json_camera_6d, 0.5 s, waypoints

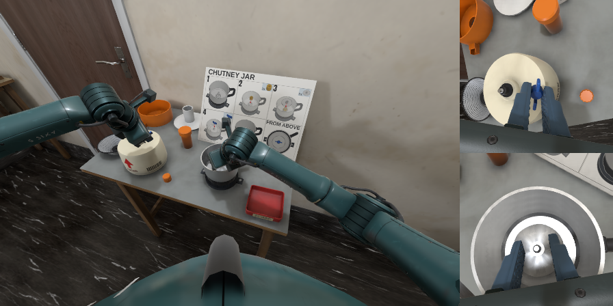R -29 28 611, -27 23 94, 88 -35 33, 32. L -259 -55 570, -3 22 98, 58 80 -16, 15. Base. Head -1 44. Camera 529, 0 -72 -70
{"right": {"position": [-0.029, 0.028, 0.611], "rotation": [-0.404, -0.908, 0.111, 0.875, -0.349, 0.335], "gripper": 0.032}, "left": {"position": [-0.259, -0.055, 0.570], "rotation": [0.817, -0.557, 0.147, 0.576, 0.802, -0.162], "gripper": 0.015}, "base": [0.000, 0.000, 0.000], "head": [-0.025, 0.773]}

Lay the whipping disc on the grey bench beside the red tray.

{"right": {"position": [-0.029, 0.028, 0.611], "rotation": [-0.396, -0.912, 0.107, 0.878, -0.342, 0.336], "gripper": 0.000}, "left": {"position": [-0.260, -0.055, 0.570], "rotation": [0.817, -0.557, 0.147, 0.576, 0.802, -0.162], "gripper": 0.000}, "base": [0.000, 0.000, 0.000], "head": [-0.027, 0.772]}
